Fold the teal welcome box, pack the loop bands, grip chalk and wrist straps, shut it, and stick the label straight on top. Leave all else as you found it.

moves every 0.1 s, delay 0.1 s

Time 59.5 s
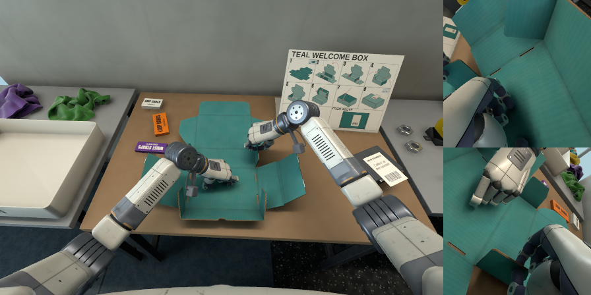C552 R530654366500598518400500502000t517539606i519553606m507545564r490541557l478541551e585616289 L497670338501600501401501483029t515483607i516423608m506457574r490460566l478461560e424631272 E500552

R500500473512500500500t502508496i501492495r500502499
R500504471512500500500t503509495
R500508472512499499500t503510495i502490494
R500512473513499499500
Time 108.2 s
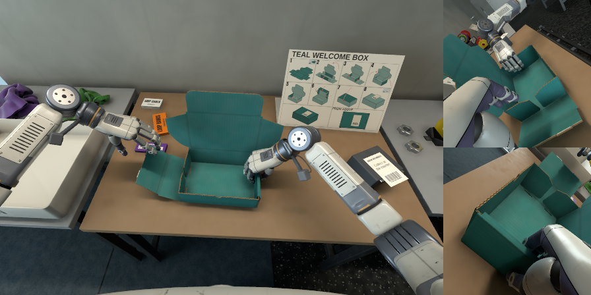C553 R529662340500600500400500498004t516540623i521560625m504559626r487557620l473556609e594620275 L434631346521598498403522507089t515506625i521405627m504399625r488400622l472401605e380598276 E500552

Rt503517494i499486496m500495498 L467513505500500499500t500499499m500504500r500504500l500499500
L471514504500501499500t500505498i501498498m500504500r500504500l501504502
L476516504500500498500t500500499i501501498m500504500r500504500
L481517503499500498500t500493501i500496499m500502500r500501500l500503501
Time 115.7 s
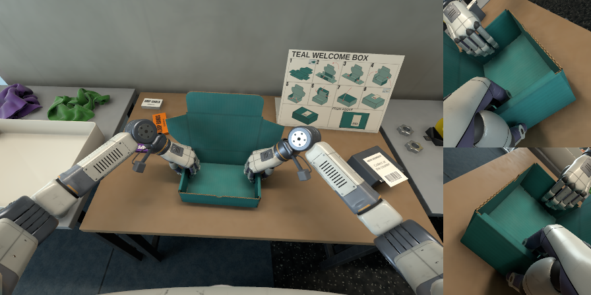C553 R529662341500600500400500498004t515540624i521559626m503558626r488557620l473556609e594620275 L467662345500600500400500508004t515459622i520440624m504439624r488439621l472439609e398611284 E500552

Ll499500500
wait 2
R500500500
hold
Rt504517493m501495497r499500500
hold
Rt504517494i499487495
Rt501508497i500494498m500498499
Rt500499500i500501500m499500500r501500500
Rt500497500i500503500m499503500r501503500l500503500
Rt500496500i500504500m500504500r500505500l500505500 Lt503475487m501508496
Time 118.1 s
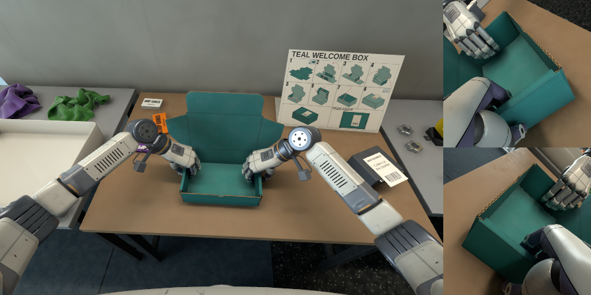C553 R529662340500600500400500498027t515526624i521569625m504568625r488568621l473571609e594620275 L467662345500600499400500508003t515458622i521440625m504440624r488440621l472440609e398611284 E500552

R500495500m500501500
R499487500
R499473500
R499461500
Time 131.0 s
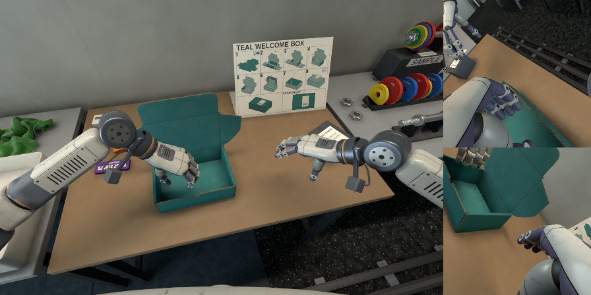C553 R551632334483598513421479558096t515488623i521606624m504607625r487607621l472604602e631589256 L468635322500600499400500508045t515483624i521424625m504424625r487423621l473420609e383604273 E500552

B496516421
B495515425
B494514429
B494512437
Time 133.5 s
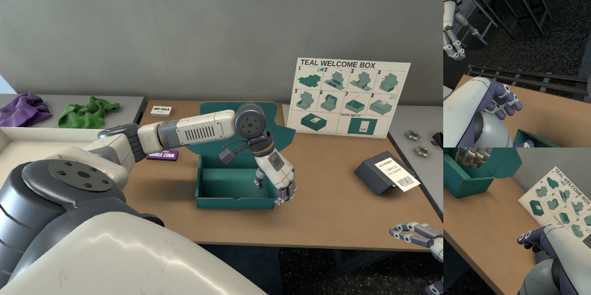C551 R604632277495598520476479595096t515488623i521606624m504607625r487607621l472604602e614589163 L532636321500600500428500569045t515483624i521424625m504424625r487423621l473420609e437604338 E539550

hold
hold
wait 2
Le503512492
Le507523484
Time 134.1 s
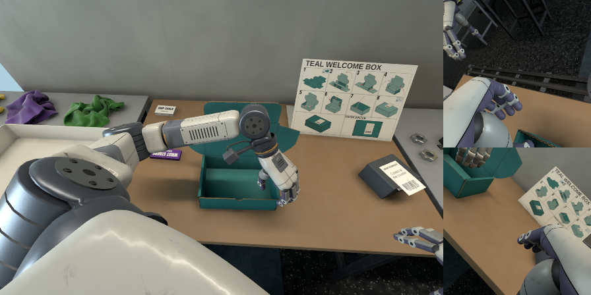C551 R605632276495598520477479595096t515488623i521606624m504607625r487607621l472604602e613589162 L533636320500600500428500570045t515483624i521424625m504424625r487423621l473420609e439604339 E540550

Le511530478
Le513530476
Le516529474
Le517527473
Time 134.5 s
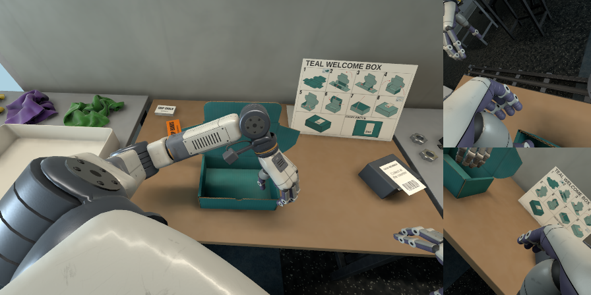C551 R605632276495598520477479595096t515488623i521606624m504607625r487607621l472604602e613589162 L533635320500600500428500570045t515483624i521424625m504424625r487423621l473420609e442615331 E540550

Le514519480
hold
hold
L467500504500496500500t500502500i500497500m500497500r500498500l500498500
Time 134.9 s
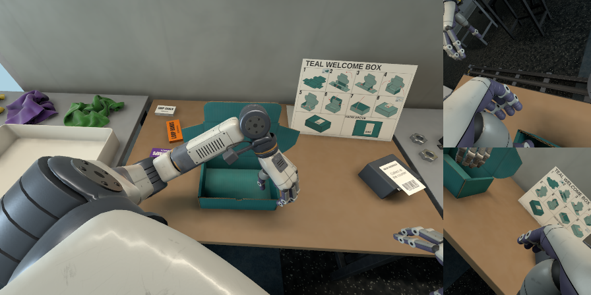C551 R605632276495598520477479595096t515488623i521606624m504607625r487607621l472604602e613589162 L533636320500600500428500570045t515483624i521424625m504424625r487423621l473420609e447623323 E540550

L435500509500492500500t500504500i500495500m500495500r500495500l500496500e429490485
L415500513500489500500r500496500e410481477
L418500514500489500500t500505500i500495500m500496500r500495500l500496500e415474471
L423500516500490501500e424471466
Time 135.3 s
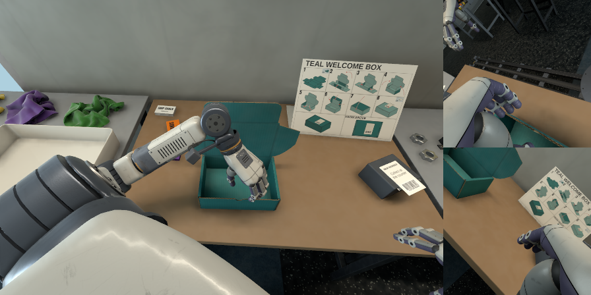C551 R605632276495598521477479595096t515488623i521606624m504607625r487607621l472604602e614589162 L509636324500600500421500561053t515487624i521419625m504419625r487419621l473417609e425619318 E540550

L428500518500490501500t500505500i500496500m500496500r500496500l500496500e438473460
L433501520500490501500l500498500e454481457
L435501521500490501500t501504500i500496500m500496500r500496500l500497500e467488457
L438501523500490500500l500498500
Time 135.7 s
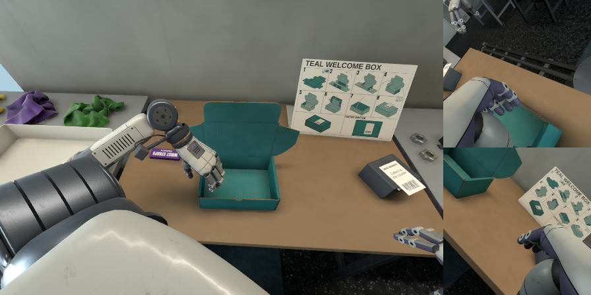C551 R605632276495598521477479595096t515488623i521606624m504607625r487607621l472604602e613589162 L480636331500600500413500550062t515492624i521415625m504415625r487414621l473412609e399609303 E540550

L443501525500490500500t500504500i500496500m500496500r500496500l500496499
L448502526500489501500
L452502527500489501500t500504500i500496500m500495500r500496500l500496499
L456502528500490501500m500497500
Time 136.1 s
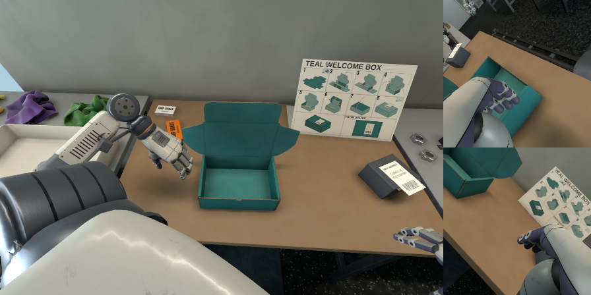C551 R605632276495598521477479595096t515488623i521606624m504607625r487607621l472604602e613589162 L458636341500600500407500537070t515496624i521410625m504411625r487410621l472408608e392607290 E540550

L461501529500490501500t500504500i500496500m500496500r500496500l500496499
L466501529500490501500
L471501530500490500500t500505500i500496500m500496500r500496500l500496498
L477501530500490500500
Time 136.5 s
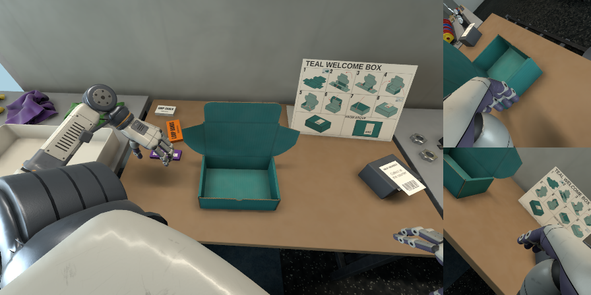C551 R605632276495598520477479595096t515488623i521606624m504607625r487607621l472604602e613589162 L442636352500600500403500523079t515500624i521406625m504406625r487406622l473405607e391605288 E540550

L481501530500490500500t500504500i500496500m500496500r500496500l500497499
L487502530500490501500m500497500
L491502531501491501500t500502500i500498500m500497500r500497500l500498499
L497502531500491501500
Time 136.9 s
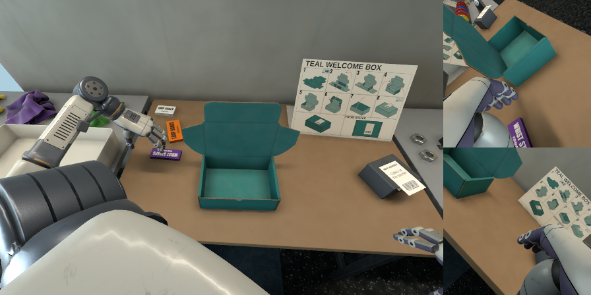C551 R605632276495598520477479595096t515488623i521606624m504607625r487607621l472604602e613589162 L436637364500600499400500510088t515505624i521401625m504402625r487401622l472401605e392604294 E540550

L500503533500490500500
L503507536500490500500
L504511539501490500500
L506514544501491500500l499498499
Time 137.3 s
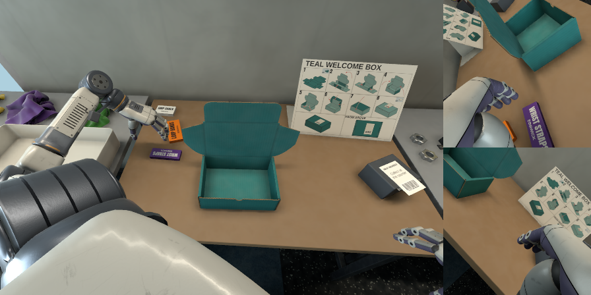C551 R605632276495598520477479595096t515488623i521606624m504607625r487607621l472604602e613589162 L435639378500600499400500497090t515506624i521401625m504401625r487400622l473402606e394602302 E540550

L508517546501491500500
L512519549501491500500
L515520550501490500500
L519521552501490500500
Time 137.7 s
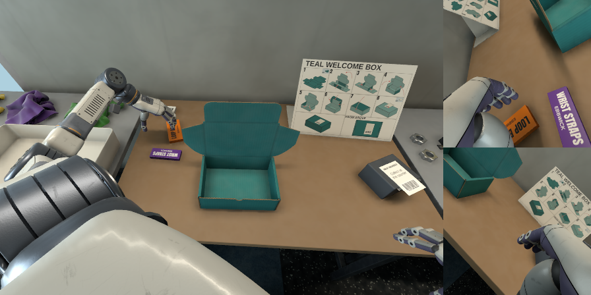C551 R605632276496598520477479595096t515488623i521606624m504607625r487607621l472604602e613589162 L439646397500600499401500484090t515506624i521401625m504401625r487400622l473402606e400600315 E540550

L521520550501491500500
L516513533
L508505513501498500500
hold
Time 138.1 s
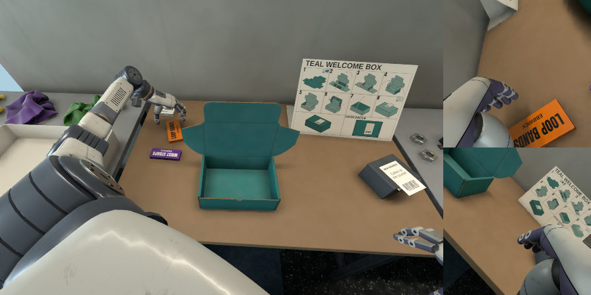C551 R605632276495598520477479595096t515488623i521606624m504607625r487607621l472604602e613589162 L445652413500600499403500474090t515506624i521401625m504401625r487400622l473402606e414600329 E540550

hold
L500500500500500500500
L501501501
hold
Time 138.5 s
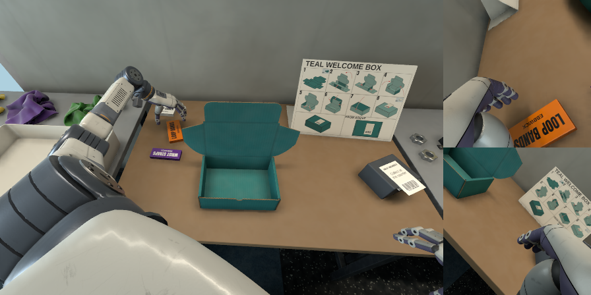C551 R605632276495598520477479595096t515488623i521606624m504607625r487607621l472604602e613589162 L446652413500600500404500474090t515506624i521401625m504401625r487400622l473402606e415600330 E540550

hold
L501512499t500495501i500502500m500501500r500502500l499500500
L501525500500499500500t500490501i500504501m500502500r500505500l500502501
L502531500t500497500i500501500m500501500
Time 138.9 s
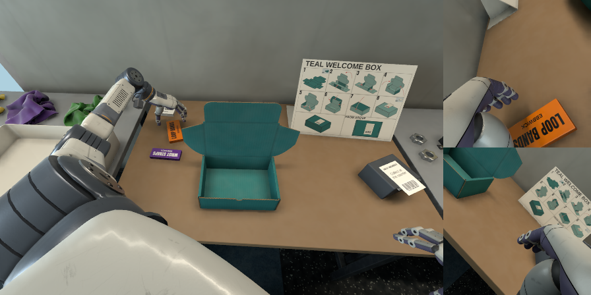C550 R605632276495598521477479595096t515488623i521606624m504607625r487607621l472604602e613589162 L446655413500600500404500474086t515503625i521402625m504401625r487401622l472403606e415600330 E540550

L501527501t500495500i500503500m500502500r500504500l500502501
L500522501t500500499i500503499m500505500
L499517500i500499500m500501500
L500510500t500495500i500502500m500502500
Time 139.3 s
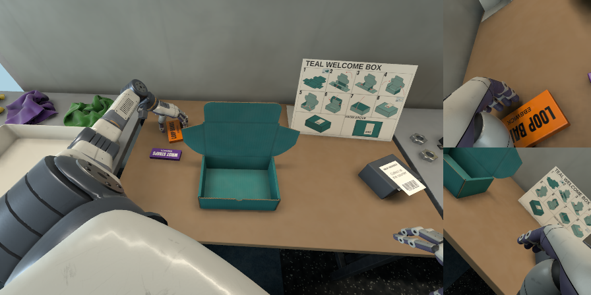C551 R605632276495598520477479595096t515488623i521606624m504607625r487607621l472604602e613589162 L446665413500600500404500473077t515498624i521406625m504405625r487406622l472406607e420603331 E540550

Lt500501500i500502500m500502500
hold
Lt500500501i500504500m500505500r500504500l500503501
Lt500494500i500501500m500501500
L500500500t500498500i500502500m500503500
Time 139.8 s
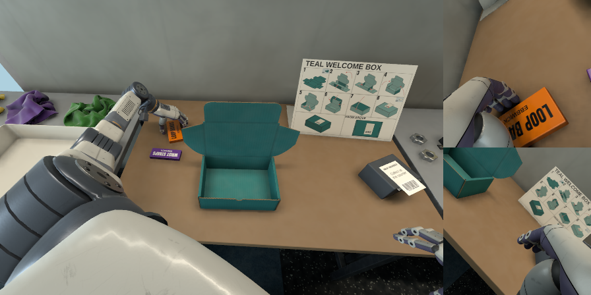C551 R605632276495598520477479595096t515488623i521606624m504607625r487607621l472604602e613589162 L446667413500600500404500473075t515498624i521408625m504408625r487407622l472407608e421604331 E540550

Lt500497500i500502500m500501500
Li500504500m500505500r500504500l500503501
Lt500497500i500501500m500501500
Lt500492500i500503500m500501500
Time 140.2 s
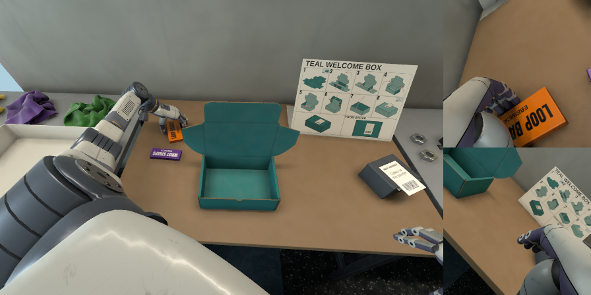C551 R605632276495598520477479595096t515488623i521606624m504607625r487607621l472604602e613589162 L446667413500600500404500473066t515493625i521412625m504412625r487412622l472410609e421604331 E540550

Lt500499500i500501500m500501500
Lt500496500i500505500m500503500r500503500l500503500
Lt500500499m500505500
Lt500499500i500501500m500501500
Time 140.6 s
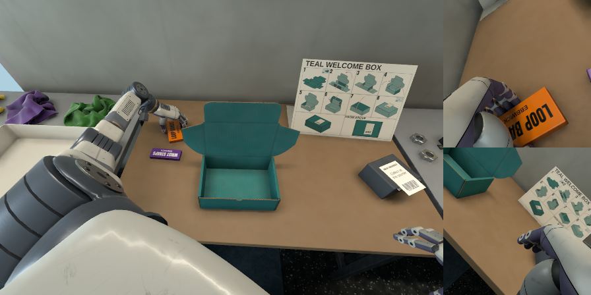C551 R605632276495598520477479595096t515488623i521606624m504607625r487607621l472604602e613589162 L446667413500600500404500473059t515489625i521416625m504414625r487415622l473414609e421604331 E540550

Lt500493500i500503500m500502500
Lt500488499i500506500m500503500r500504500l500504500
Lt501487499i500507500r500505500
Lt501488498i500508499m500504499r500502500l500504500
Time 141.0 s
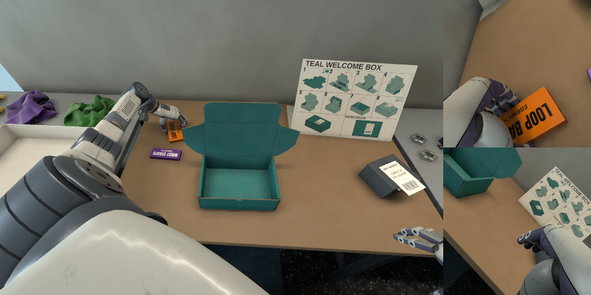C551 R605632276495598520477479595096t515488623i521606624m504607625r487607621l472604602e613589162 L446667413500600500404500473054t515486624i521417625m504416625r487417622l473417609e421604331 E540550

Lt500487498i500508499r500502500l500503500
hold
Lm500503500
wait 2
L500489500
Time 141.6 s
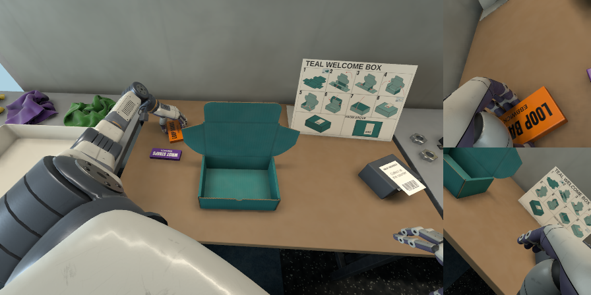C551 R605632276495598520477479595096t515488623i521606624m504607625r487607621l472604602e613589162 L446667413500600500404500473053t516485624i521418625m504417625r487417622l473421609e421604331 E540550

L500479500
L500473500
L500474499
L500476494
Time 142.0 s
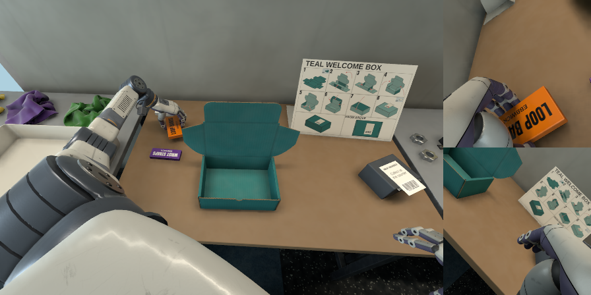C551 R605632276495598520477479595096t515488623i521606624m504607625r487607621l472604602e613589162 L446660413500600500404500473053t516485624i521418625m504417625r487417622l473421609e418603330 E540550

L499477486
L499479469500501500500
L499479453500502500500
L499479437500503500500e461507449
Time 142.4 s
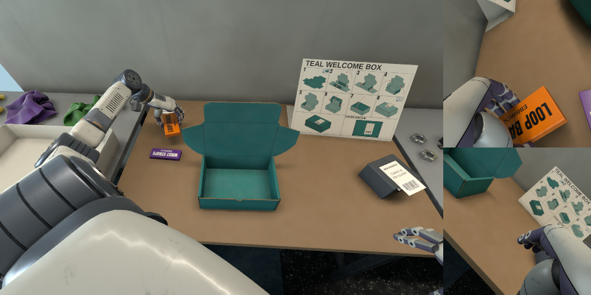C551 R605632276495598520477479595096t515488623i521606624m504607625r487607621l472604602e613589162 L446651405500600500404500474053t516485624i521418625m504417625r487417622l473421609e409602324 E540550

L499479427500504499500e467511441
L498481420499504499500e473513435
L499482419499504500500
L500484422499505500500
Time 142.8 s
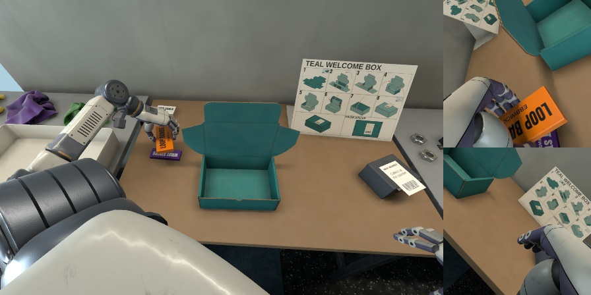C551 R605632276495598521477479595096t515488623i521606624m504607625r487607621l472604602e613589162 L446643380500600501403500478053t516485624i521418625m504417625r487417622l473421609e396605301 E540550

L501486430499505500500
L502491445499505500500
L504494460499504500500t499488499r501502500
L508497478499504499500
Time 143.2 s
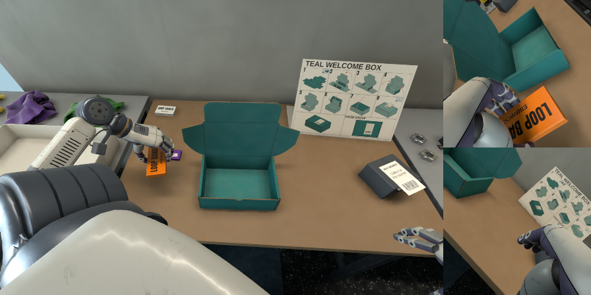C551 R605632276495598521477479595096t515488623i521606624m504607625r487607621l472604602e613589162 L446637350499600501401499485053t516485624i521418625m504417625r487417622l473421609e391608279 E540550

L513499491499504499500
L520501498499504499500
L527501500499503500500
L536500499499503500500
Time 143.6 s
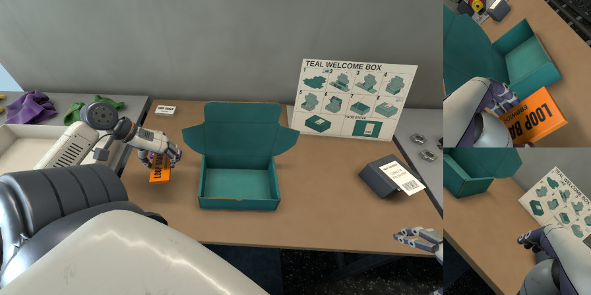C551 R605632276495598520477479595096t515488623i521606624m504607625r487607621l472604602e613589162 L452637346500600500401500490053t515486625i521418625m504417625r488417622l473421609e391608276 E540550

L543500498500503500500
L550501498500503500500
L555502498500503500500
L562502499500503499500
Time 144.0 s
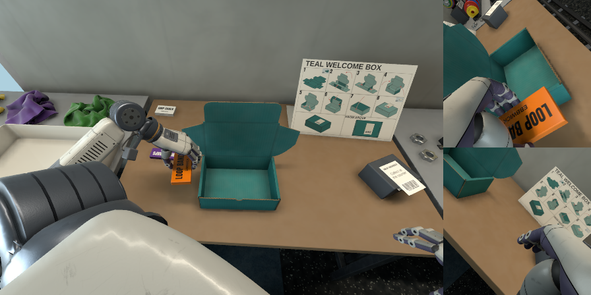C551 R605632276496598520477479595096t515488623i521606624m504607625r487607621l472604602e613589162 L467637345500600500400500494053t515486625i521418625m504417625r488417622l473421609e394609286 E540550

L567503499500503499500e528510545
L571504499500503499500e538515546
L574505499501503499500e549520543
L578506500501503499500e561524539
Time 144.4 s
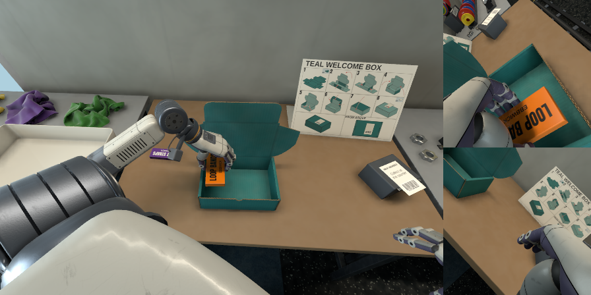C551 R605632276496598520477479595096t515488623i521606624m504607625r487607621l472604602e613589162 L497639345500600499400500499053t515486625i521418625m504417625r488417622l473421609e404613304 E540550

L577506501500503499500e568524531
L554504500500503499500
L524501499
hold
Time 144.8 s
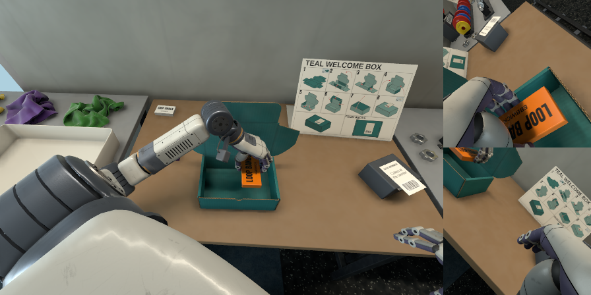C551 R604632276495598520477479595096t515488623i521606624m504607625r487607621l472604602e613589162 L521641345499600500400499503053t515486625i521418625m504417625r488417622l473421609e427621317 E540550

hold
Lt501487499
hold
L501502501
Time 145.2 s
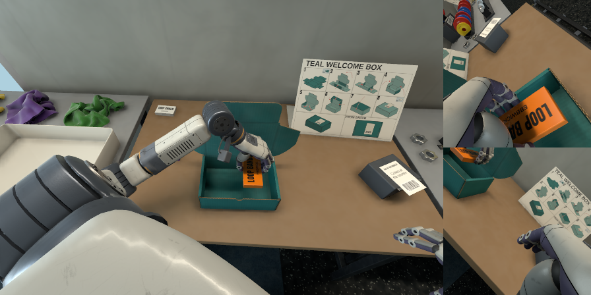C551 R605632276495598520477479595096t515488623i521606624m504607625r487607621l472604602e613589162 L522641345500600500400500503053t515486625i521418625m504417625r488417622l473421609e428621317 E540550

L500515500
L499531500
L499539499
L500536500
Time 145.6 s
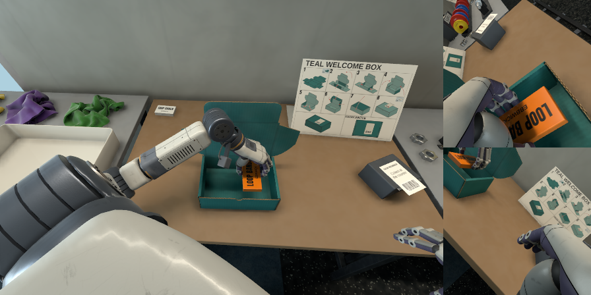C551 R605632276495598520477479595096t515488623i521606624m504607625r487607621l472604602e613589162 L522649345500600500400500503053t515486625i521418625m504417625r488417622l473421609e427622315 E540550

L501530500
L500526500
L500521500
L500518500
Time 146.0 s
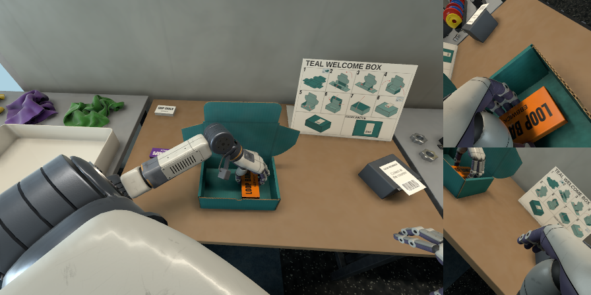C551 R605632276495598520477479595096t515488623i521606624m504607625r487607621l472604602e613589162 L522661345500600500400500503053t515486625i521418625m504417625r488417622l473421609e427624311 E540550

L500514500
L500509500t500490499i500506500m500502500r500502500
L500505500t500496500i500502500m500501500r500501500
Lt500501500i500499500m500499500r500499500l500499500
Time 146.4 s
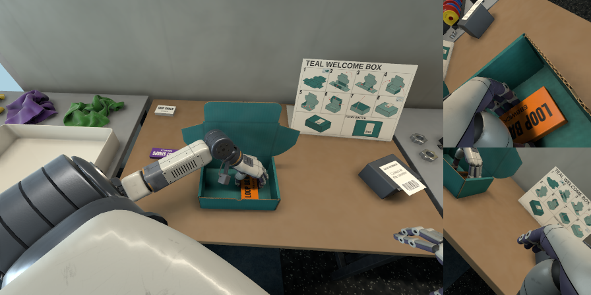C551 R605632276495598520477479595096t515488623i521606624m504607625r487607621l472604602e613589162 L522666345500600500400500503053t515486625i521418625m504417625r488417622l473421609e427625309 E540550

Lt500502500i500498500m500498500r500498500l500498500
Li500499500m500499500
Lt500502500i500498500m500497500r500497500l500497500
Lt500503500i500497500m500498500l500496500
Lt500504500m500499500l500496500
Lt500506500i500496500m500497500r500497500l500493499
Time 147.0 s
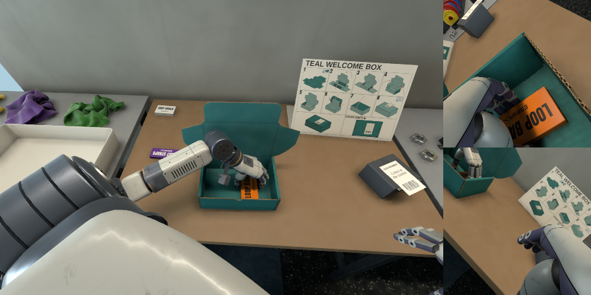C551 R605632276495598520477479595096t515488623i521606624m504607625r487607621l472604602e613589162 L522666345500600500400500503060t515489625i521414625m504414625r488414622l473417609e427625309 E540550

Lr500497500
hold
hold
Ll500499500
hold
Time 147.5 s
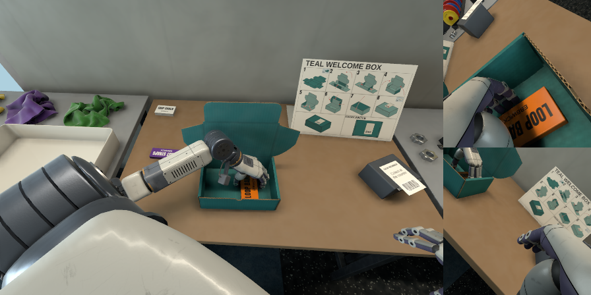C551 R605632276495598520477479595096t515488623i521606624m504607625r487607621l472604602e613589162 L522666345500600500400500503069t515495625i521411625m504411625r488411622l473410608e427625309 E540550

Ll500499500
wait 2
Le506506493
Le514514481
Le522521473
Le527521470
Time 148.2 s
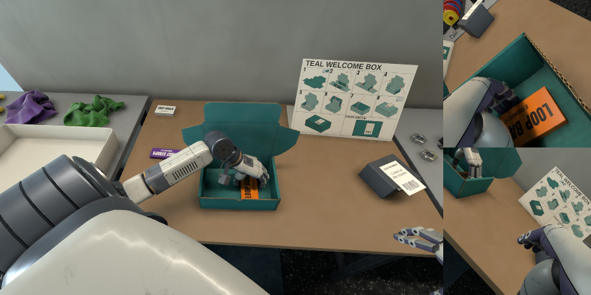C551 R605632276495598520477479595096t515488623i521606624m504607625r487607621l472604602e613589162 L522666345500600500400500503069t515495625i521411625m504411625r488411622l473408608e429628306 E540550

Le530520471
Le532517471
L500500500e534514473
Le535511474
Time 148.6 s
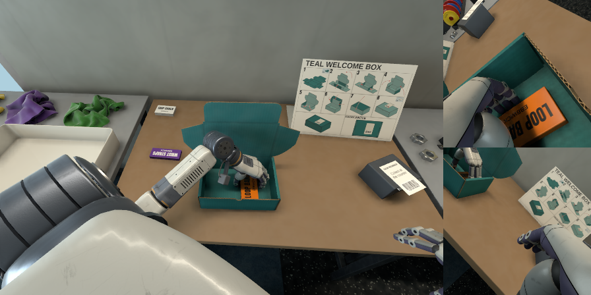C551 R605632276495598520477479595096t515488623i521606624m504607625r487607621l472604602e613589162 L522666345501600500400501503069t515495625i521411625m504411625r488411622l473408608e441636294 E540550

Le537509475
Le530506481
hold
hold
